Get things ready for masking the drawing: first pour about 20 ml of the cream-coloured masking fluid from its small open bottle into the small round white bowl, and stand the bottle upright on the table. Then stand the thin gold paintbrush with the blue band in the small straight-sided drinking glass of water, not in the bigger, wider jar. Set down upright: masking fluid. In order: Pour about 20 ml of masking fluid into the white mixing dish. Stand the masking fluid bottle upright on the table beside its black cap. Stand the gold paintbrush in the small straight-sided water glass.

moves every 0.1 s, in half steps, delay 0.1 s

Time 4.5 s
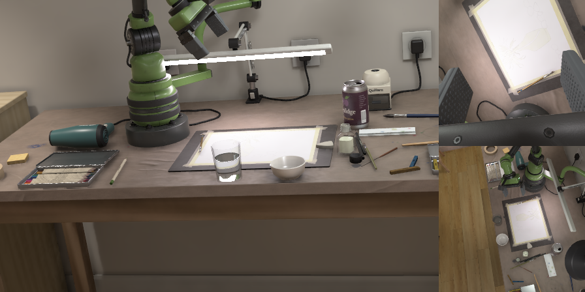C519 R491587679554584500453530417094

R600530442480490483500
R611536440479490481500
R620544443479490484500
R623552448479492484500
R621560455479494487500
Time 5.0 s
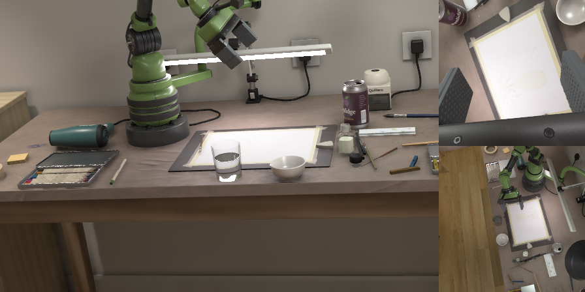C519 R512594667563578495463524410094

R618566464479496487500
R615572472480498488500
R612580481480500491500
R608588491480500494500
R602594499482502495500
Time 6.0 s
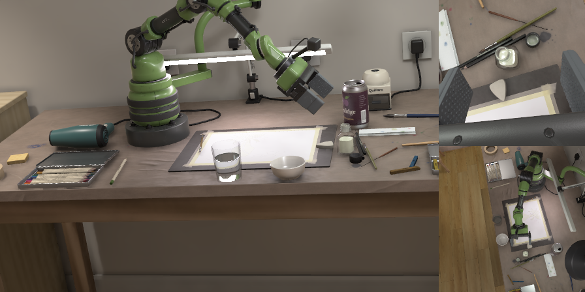C519 R553627663569569478465504406094

R525548515494502503500
R515530510
hold
R504506501499500501500
hold
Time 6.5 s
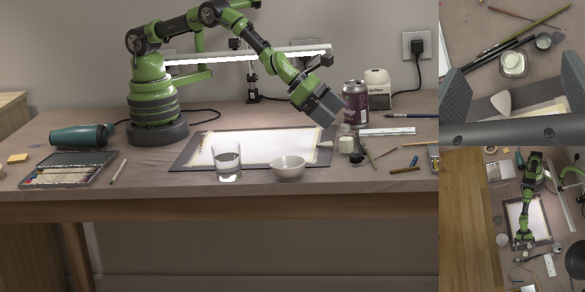C519 R557635666567570475464501407094

R500500500
hold
hold
hold
R504510499500502500495
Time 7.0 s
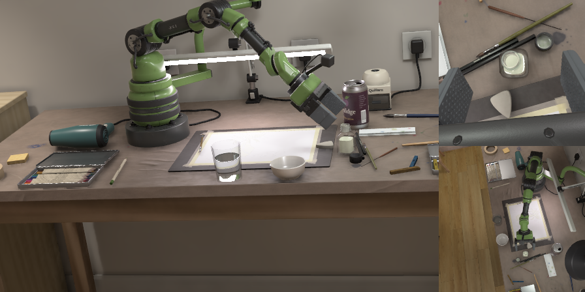C519 R557636666567570475464500407094

R509522497500502500485
R517542495500504500500
R524558493500506500489
R527566493
R527566493501506499491
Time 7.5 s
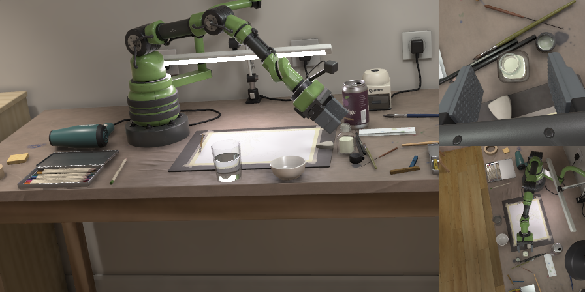C519 R560642665566570473462500407068

R521558493
R517550495500504500497
R511538495
R507526496
R503516497
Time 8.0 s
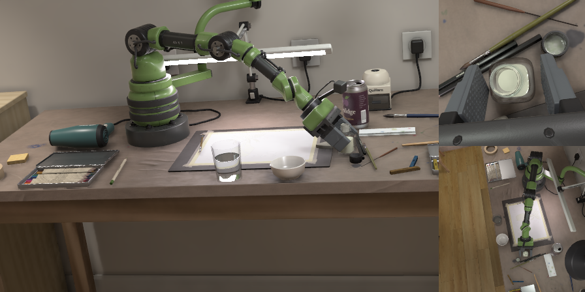C519 R564653664566570471460500408056

hold
hold
R500500500500500500480
hold
hold
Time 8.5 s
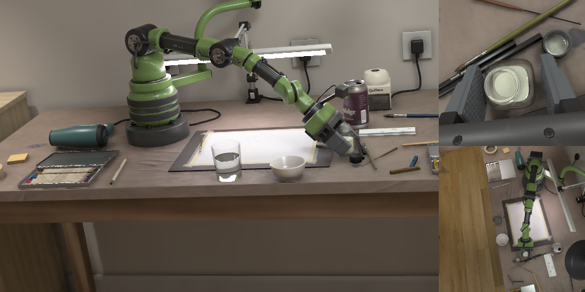C519 R564654664566570471460500408042

hold
hold
R500498500499500499492
hold
hold
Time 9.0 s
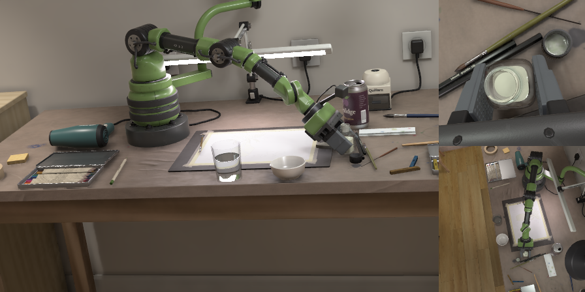C519 R564654664566570471460500408042

R500500500500500500500
hold
hold
hold
R500496500
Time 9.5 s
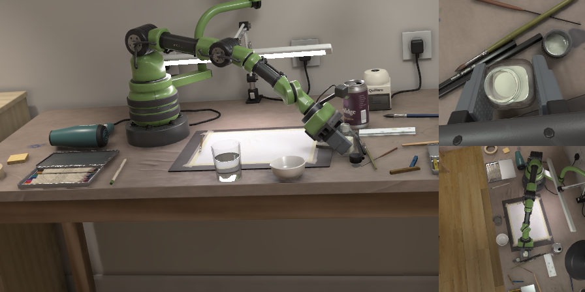C519 R564654664566569471460500408042

R500490500
R497478500
R494470503501500499500
R487464504504502499500
R480466505510504499500
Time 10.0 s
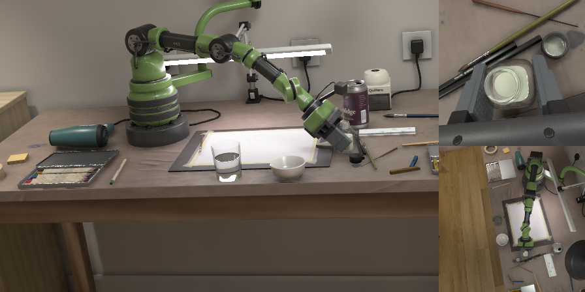C519 R563651664566569471460501408042

R476472504517508497500
R474480502524512493500
R473486501531516489500
R475490500537520484500
R476488495540522481500
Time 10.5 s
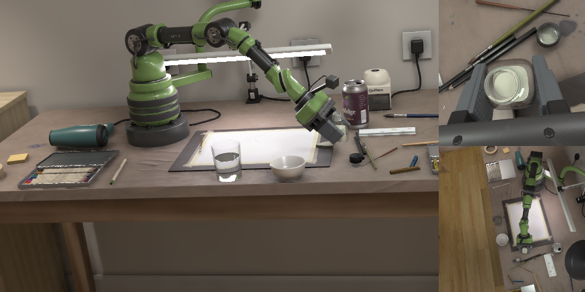C519 R558646664567570477454515413042

R479488493539524479500
R479484487536526477500
R479484484532526475500
R476484478530528474500
R476484473527530474500
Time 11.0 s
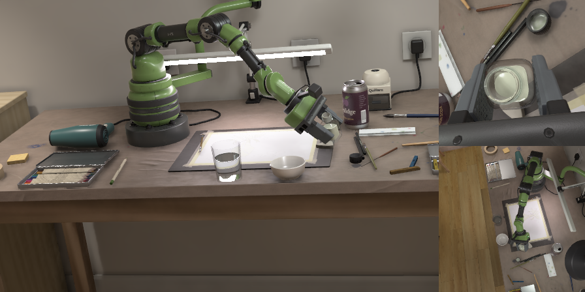C519 R554644663574565482445544429042

R474486467524534474500
R470488463522536473500
R464490457520538475500
R460492453517540475500
R456494448515542478500
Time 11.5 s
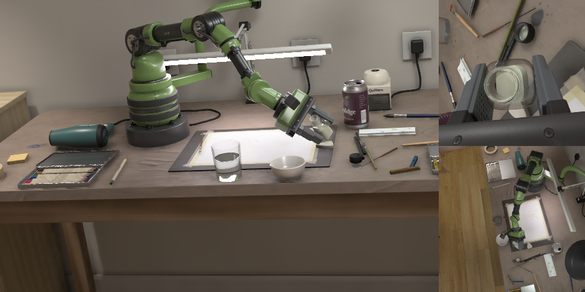C519 R548641655580554474441565452042

R451498447510542479500
R450500448509540483500
R451502455506536486500
R461502465504530490500
R472500477502522493500
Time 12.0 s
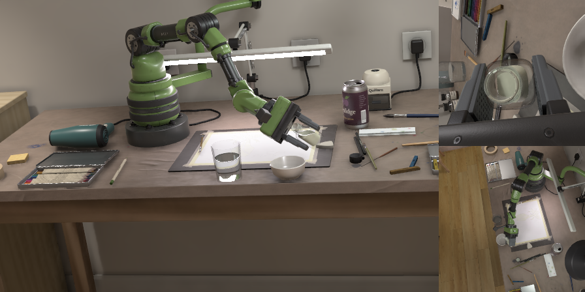C519 R538641645577545454440576474042

R483500486
hold
hold
hold
hold
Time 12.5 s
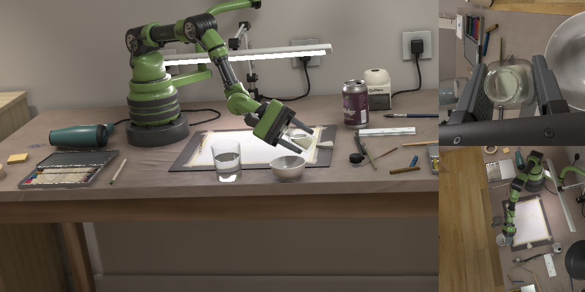C519 R536641643575544450440577478042

R501500501501500496500
R503498503503500492500
R506498503507500482500
R507498504510500473500
R507496504513500465500
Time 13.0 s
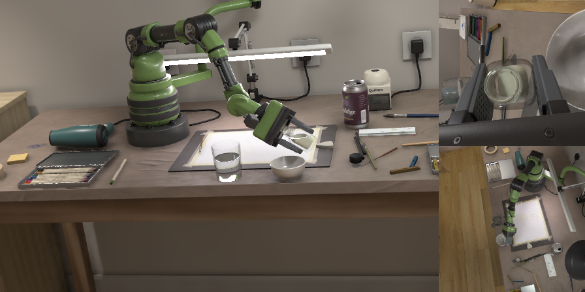C519 R536641643577541451444581480042

R506494506515500458500
R507490504516500454500
R506488503518500452500
R504484501518500452500
R501482501516500454500
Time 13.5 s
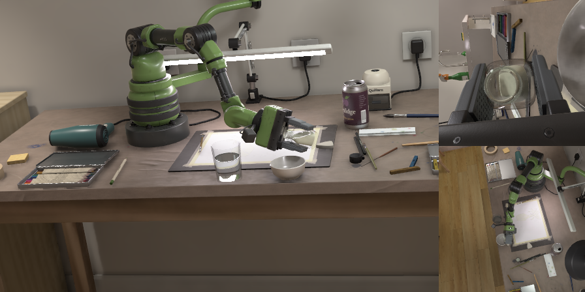C519 R538639644586522455471595489042

R499482501515500458500
R499482501513500465500
R499486499510500473500
R499490499507500482500
hold
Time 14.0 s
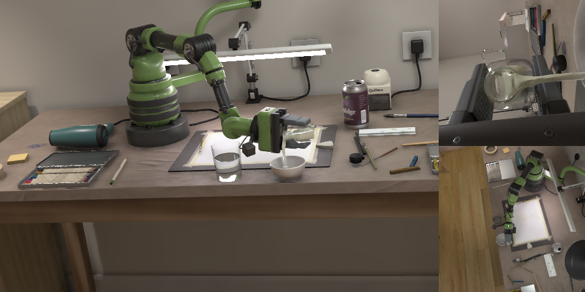C519 R538636645590503456496600499042

hold
hold
hold
R501502501499500504500
R501506501496500510500
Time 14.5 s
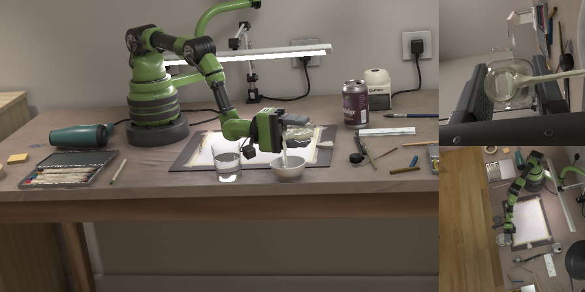C519 R537636644590501456499600500042

R501510501491500520500
R500514500490500530500
R500516500487500538500
R500518500484500544500
R499516499484500546500
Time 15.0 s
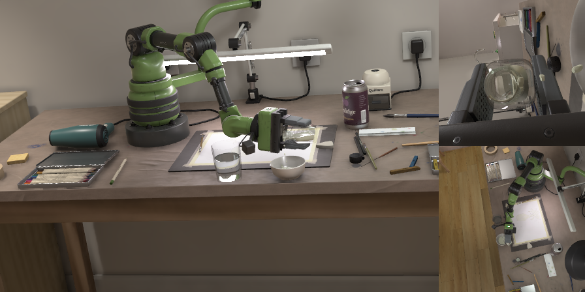C519 R538638645589513456482598494042

R496514499482500548500
R496510499482498548500
R496508501484498546500
R503506506484492544500
R513502513487486538500
